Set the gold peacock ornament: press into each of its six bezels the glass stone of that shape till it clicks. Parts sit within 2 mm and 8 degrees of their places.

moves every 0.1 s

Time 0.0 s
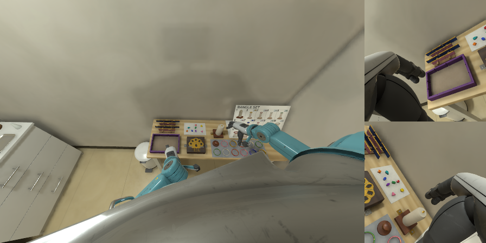C556 R574660335500600500467500594096t515488623i521606624m504606625e611588250 L487658298500600500533500406096t515512623i521394624m504394625e442613224

hold
Rm500498500
Ri498500500m500481499
Ri496500500m500456485
Ri495500500m501445462
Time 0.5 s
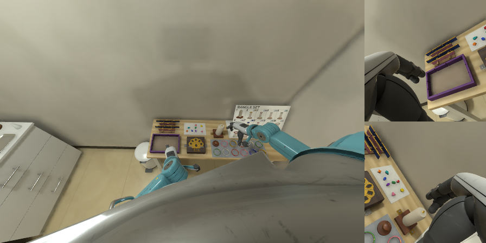C556 R574660335500600500467500594086t515488623i518605624m504571617e611588250 L487658298500600500533500406096t515512623i521394624m504394625e442613224

Rm502460457
Ri498500500m502483470
hold
Rm500499493
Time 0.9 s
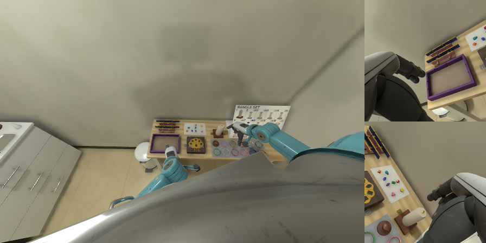C556 R574660335500600500467500594072t515488623i516605624m506544579e611588250 L487658298500600500533500406096t515512623i521394624m504394625e442613224

Ri500499500m500500495
R497499498500501500500t500506501i500494501 L496498500
R492497495500503500500t500511501i500489501 L490494499
R482494488500508500500t500512501i500486498 L478487498
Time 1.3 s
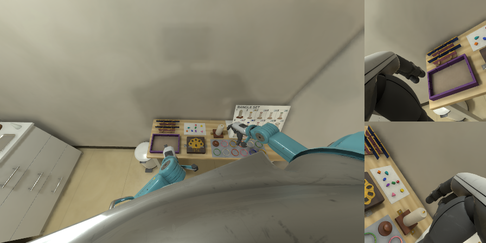C556 R571659333500600500470500595059t515496624i516596625m506544575e609589248 L484656298500600500533500406096t515512623i521394624m504394625e440613223

R471490481500514500500t500510499i499486492 L465479497
R464487477500521500500t500510493i500487484 L454472496
R460485475500527499500t500512486i501489486 L447468496e460495493
R459485474500530499500t500511484i501490491e429529467 L447468496e459493494
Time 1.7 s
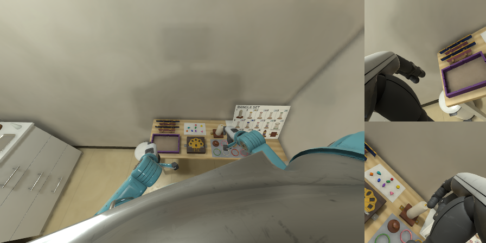C556 R556653323500600500503500600034t516511615i516577609m506544575e590602235 L464644297500600500533500406096t515512623i521394624m504394625e427612220

R459485475500532500500t501510488i501490497e438520477 L451470497
R460485474500532500500t501512494i500494499e451512489 L463477498
R460485474500531500500t501510498i501495500e459509498 L476485499
R461486475500527500500t500503500i500496500e465508504 L488492499
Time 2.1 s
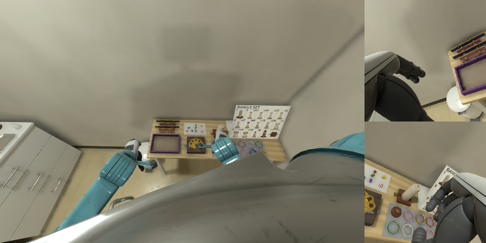C556 R541647314500600500542500591019t517523606i517570608m506544575e568608228 L451635296500600500533500406096t515512623i521394624m504394625e414609218

R462487477499523500500e470507509
R469489481499516499500t500499500e476505508
R479493487499509499500t501503500e485503506 L500500501
R489497492499504500500t501504500e495502505
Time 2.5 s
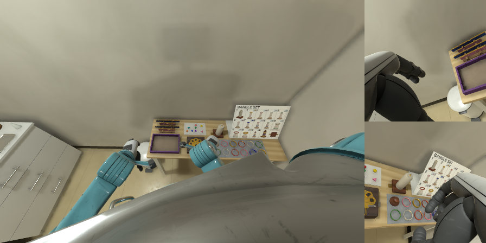C556 R528642305500600500565500576016t517525607i517567608m506544574e558610230 L449635296500600500533500406096t515512623i521394624m504394625e414609218

R495499497t500501500i500498500e500501504 L500500500
R499500500500500500500t500503498i501495498m500500498e500501502
Rt500501500i500499500m500500499
Ri500502500m500500501
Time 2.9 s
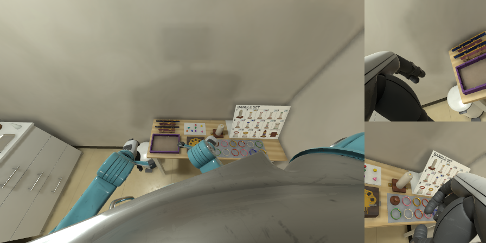C556 R527642305500600500565500576012t517527606i518564607m506544573e558610231 L449635295500600500533500406096t515512623i521394624m504394625e413609218

Rt500500501m500500501e504501503
Re509502509
hold
hold
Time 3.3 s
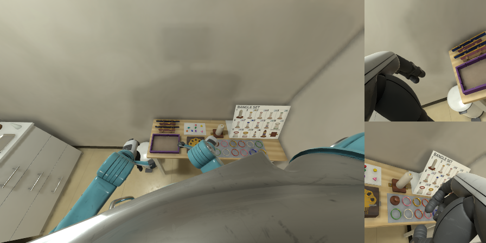C556 R527642305500600500565500576013t517527607i518567607m506544574e560611233 L449635295500600500533500406096t515512623i521394624m504394625e413609218

hold
hold
B504500500
B514498500
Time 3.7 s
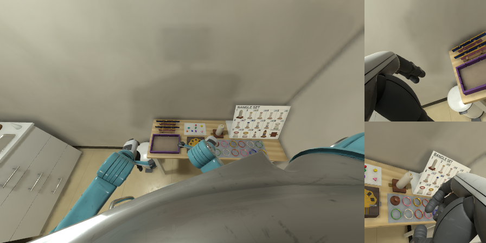C556 R527642305500600500565500576013t517527607i518567607m506544574e560611234 L449634296500600500533500406096t515512623i521394624m504394625e413609218

B529497499
B543495499
B552494499
B556494499
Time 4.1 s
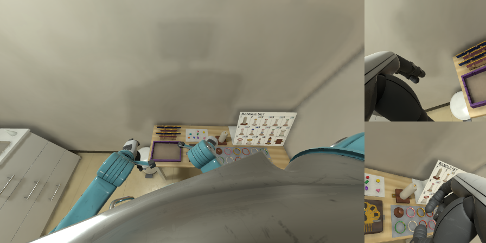C556 R527642305500600500565500576013t517527607i518567607m506544574e561611230 L449635295500600500533500406096t515512623i521394624m504394625e414609214

B554494498
B548495499
B537496499
B523498499
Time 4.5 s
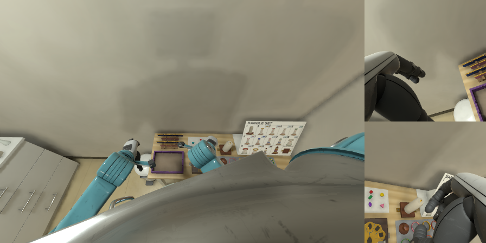C556 R527642304500600500565500576013t517527607i518567607m506544574e560611231 L449635295500600500533500406096t515512623i521394624m504394625e414609215

hold
hold
hold
hold
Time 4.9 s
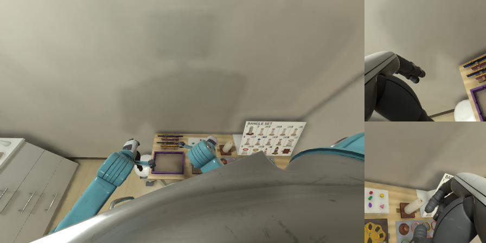C555 R527642305500600500565500576013t517527607i518567607m506544574e559611235 L449634296500600500533500406096t515512623i521394624m504394625e413609219

hold
hold
hold
hold
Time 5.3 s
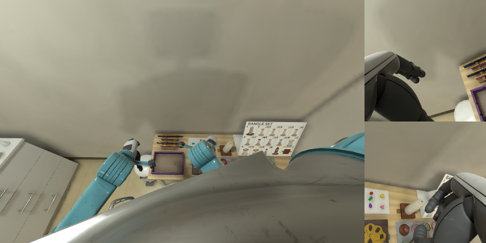C556 R527642305500600500565500576013t517527607i518567607m506544574e560611233 L449635295500600500533500406096t515512623i521394624m504394625e414609217

hold
hold
hold
R500501500 L500501500
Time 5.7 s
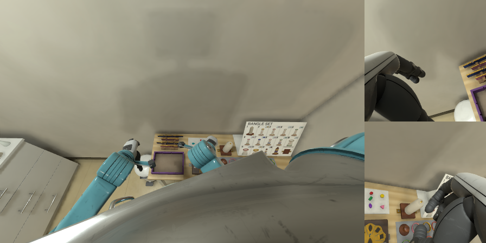C556 R527642305500600500565500576013t517527607i518567607m506544574e560611233 L449635295500600500533500406096t515512623i521394624m504394625e414609217

R500504499e500504500 L500504499e505506497
R500509499e500509500 L500509499e509513495
R500513500e500514500 L500514500e509518496
R500517501e500518500 L500517501e508521496
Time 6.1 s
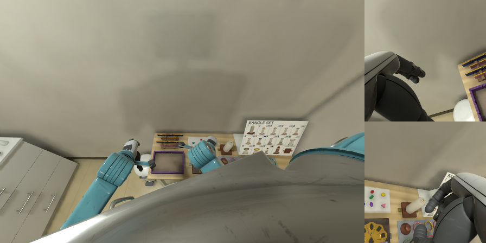C556 R527642305500600500565500576013t517527607i518567607m506544574e560610233 L449635296500600500533500406096t515512623i521394624m504394625e416609216

R500521501e500520500 L500521501e508523496
R500525500e501521500 L501524500e508524494
R500526500e501521499 L500526499e508524494
R500525500e500521499 L500525499e506523495
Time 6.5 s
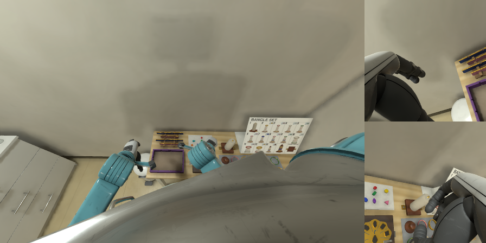C556 R527644305500600500565500576013t517527607i518567607m506544574e560609233 L449636295500600500533500406096t515512623i521394624m504394625e419610214

R500522500e500521499 L500522500e505523497
R500521500e500521500 L500521501e505523498
R500521500e500521500 L500521500e505523498
R500520500e500521500 L500520500e505522498
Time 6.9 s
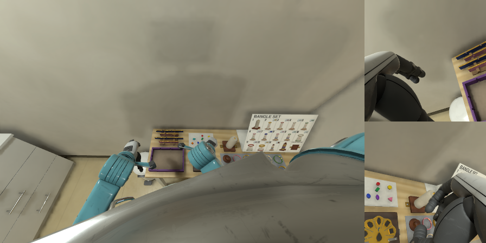C556 R527644305500600500565500576013t517527607i518567607m506544574e560609232 L449636295500600500533500406096t515512623i521394624m504394625e422610212

R500521500e500521500 L500520500e504522498
R500520500e500521500 L500520500e504522499
R500521500e500521500 L500522500e504522498
R500521500e500521500 L500521500e504522498
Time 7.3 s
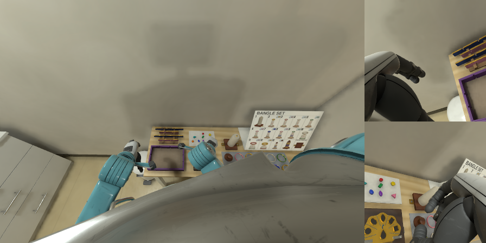C556 R528644304500600500565500576013t517527607i518567607m506544574e560609232 L449637295500600500533500406096t515512623i521394624m504394625e424611211

R500522500e501521500 L500522500e504522498
R500521500e500521500 L500521500e504522499
R500521500e500521500 L500522500e504522498
R500520500e500521500 L500520500e504522499
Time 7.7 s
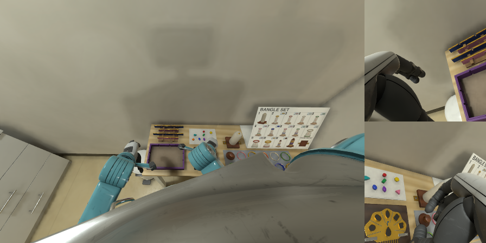C556 R528644304500600500565500576013t517527607i518567607m506544574e561609232 L450637294500600500533500406096t515512623i521394624m504394625e425611210

R500521499e500521500 L500521500e505522499
R500522499e500521500 L500521500e505522498
R500522500e500521500 L500522500e505522498
R500521500e500521501 L500521500e504522499
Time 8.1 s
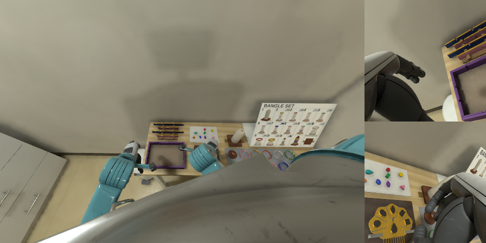C556 R528644303500600500565500576013t517527607i518567607m506544574e561609231 L450636293500600500533500406096t515512623i521394624m504394625e428611208

R500521500e500521501 L500522500e504522499
R500521500e500521500 L500522500e505522498
R500521500e500521500 L500521500e506522498
R500521500e500521501 L500520500e506522499
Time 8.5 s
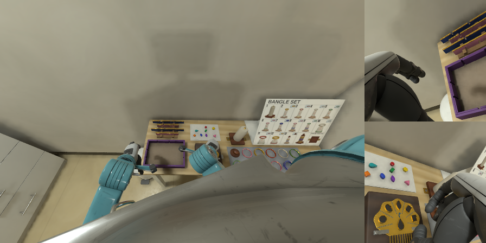C556 R528644302500600500565500576013t517527607i518567607m506544574e562609230 L450636292500600500533500406096t515512623i521394624m504394625e430612206

R500521500e500521501 L500521500e506522498
R500520500e500521501 L500520500e507522498
R500517500e499521501 L500517500e507522500
R500513500e499518501 L500513500e508519500
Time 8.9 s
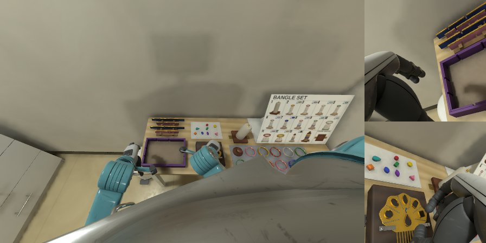C556 R529642300500600500565500576013t517527607i518567607m506544574e562609229 L451635291500600500533500406096t515512623i521394624m504394625e433612204

R500509500e499512501 L500508500e508512499
Le507505498
hold
hold
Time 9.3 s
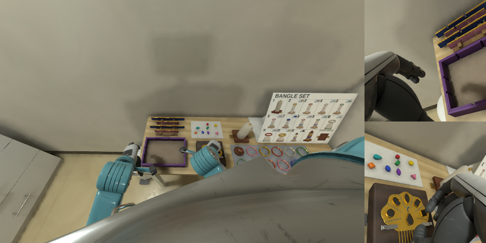C556 R529642300500600500565500576013t517527607i518567607m506544574e562610228 L451634290500600500533500406096t515512623i521394624m504394625e436613204

hold
hold
R500502506t500499500 L500501500
R499503513500499500500
R497506525500496500500
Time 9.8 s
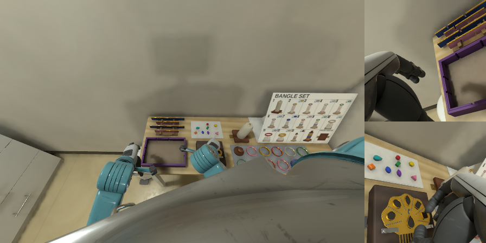C556 R529643302500600500565500576013t517527607i518567607m506544574e562610230 L451634290500600500533500406096t515512623i521394624m504394625e436613203

R496508535500492500500
R496510543501487500500e512506540
R496511548502482499500e527503552
R496512550502479499500e528499551
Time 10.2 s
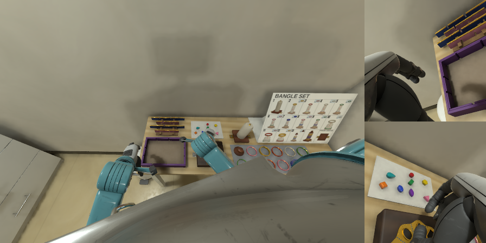C556 R527647320501600501550498587014t517527607i518567607m506544574e566613247 L451634291500600500533500406096t515512623i521394624m504394625e436613203

R496512550501478500500e521496543
R496512549501478500500e516494538
R495512549502477501500
R495515548502478501500
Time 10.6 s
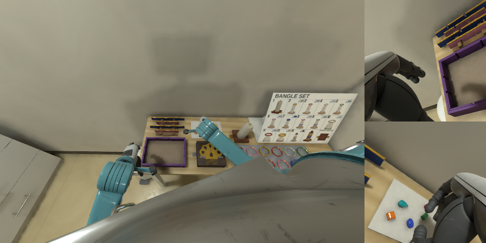C556 R525652341501600503519497598014t517527607i518567607m506544574e573610264 L451634290500600500533500406096t515512623i521394624m504394625e436613203

R496519544501480501500
R498527530501484501500
R499532514502488501500
R499528503501492500500
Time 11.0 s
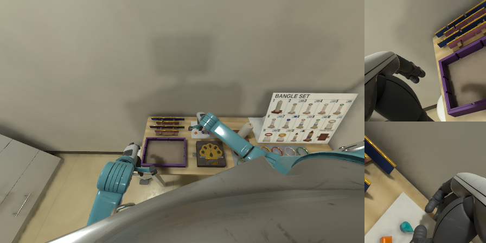C556 R524663354500600505496495600014t517527607i518567607m506544574e575608273 L451634290500600500533500406096t515512623i521394624m504394625e436613203

R499519499
R499509499
R500504499
hold
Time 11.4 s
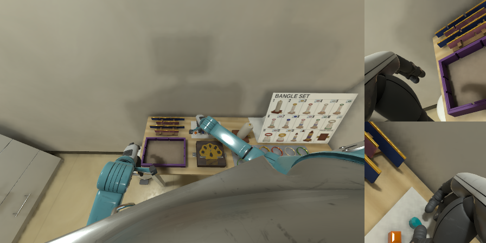C556 R524668354500600505493495600014t517527607i518567607m506544574e574608273 L451634290500600500533500406096t515512623i521394624m504394625e436613203

hold
R499502500501500501500
R499504500
R500508500
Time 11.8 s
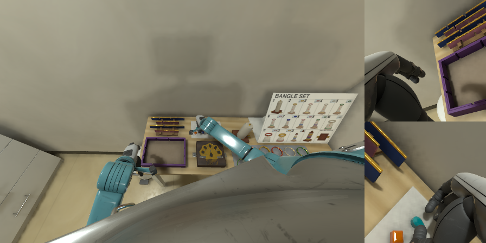C556 R524669354499600505493494600014t517527607i518567607m506544574e574608273 L451634290500600500533500406096t515512623i521394624m504394625e436613203

R500510500500499500500
R500510500
R499507500
R500504500
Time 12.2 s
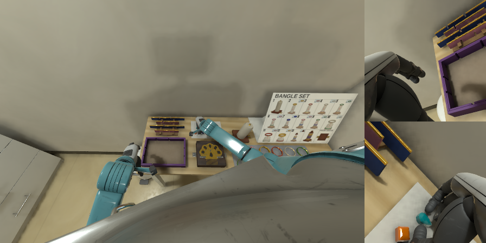C556 R524672354499600506492494600014t517527606i518567607m506544574e573608273 L451634290500600500533500406096t515512623i521394624m504394625e436613203

hold
R500502500
hold
hold
R500501500t501500501
R500500500
R500499500
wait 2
Rt500503500i500498501
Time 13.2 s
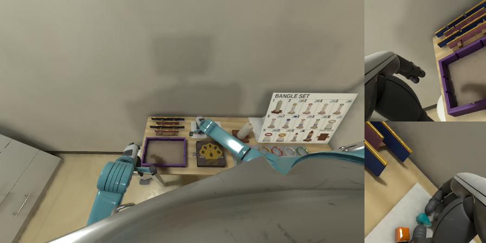C556 R524672354499600505492494600013t518527607i518567607m506544574e573608273 L451634290500600500533500406096t515512623i521394624m504394625e436613203

Rt500505500i500496501
Ri500495500
Ri501494500
Rt500502500i501494500
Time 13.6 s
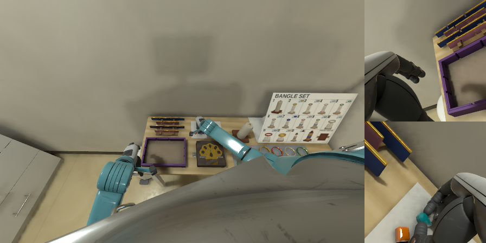C556 R524672354499600505492494600006t518532607i518561608m506543574e573608273 L451634290500600500533500406096t515512623i521394624m504394625e436613203

Ri501495500
Rt500498499i500499499
Rt500500498i500498498m500500499
Rt500502498i500497498m500500497
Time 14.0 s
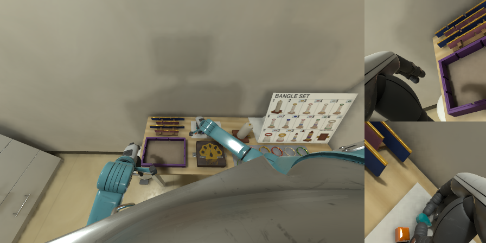C556 R524672354499600505492494600005t517531606i518558607m506544573e573608273 L451634290500600500533500406096t515512623i521394624m504394625e436613203

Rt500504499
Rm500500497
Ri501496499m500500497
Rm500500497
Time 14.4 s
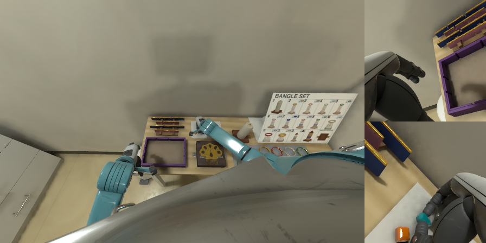C556 R524672354499600505492494600003t517533606i518558608m506544569e573608273 L451634290500600500533500406096t515512623i521394624m504394625e436613203

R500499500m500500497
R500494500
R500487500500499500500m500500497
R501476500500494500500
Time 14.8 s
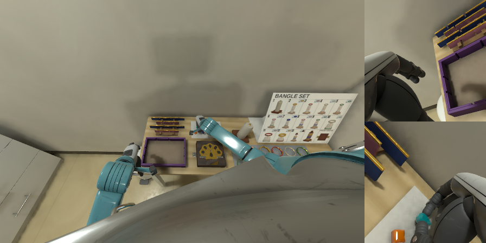C556 R524668354499600506490494599003t517533606i519558608m506544566e574608273 L451634290500600500533500406096t515512623i521394624m504394625e436613203

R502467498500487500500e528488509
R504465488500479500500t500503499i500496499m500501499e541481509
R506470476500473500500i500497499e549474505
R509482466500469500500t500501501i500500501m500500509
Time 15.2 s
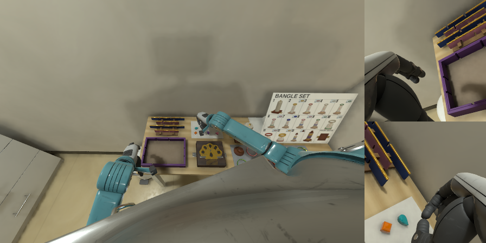C556 R526654348498600506459494591000t518536605i519553606m506544565e590601276 L451634290500600500533500406096t515512623i521394624m504394625e436613203

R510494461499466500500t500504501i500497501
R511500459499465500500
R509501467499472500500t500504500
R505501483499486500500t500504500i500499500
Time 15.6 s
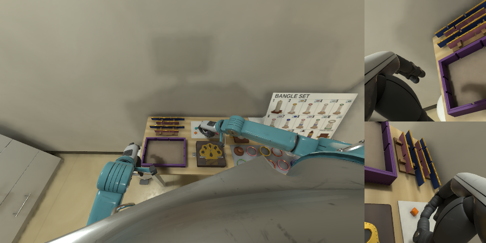C556 R529654333496600504425494565000t518539606i519552608m507544574e607586277 L451634290500600500533500406096t515512623i521394624m504394625e436613203

Rt500504500
Rt500501499i500497499
R500500500500500500500t501501498i501497498m500500498
R502500503t500500499i500499499
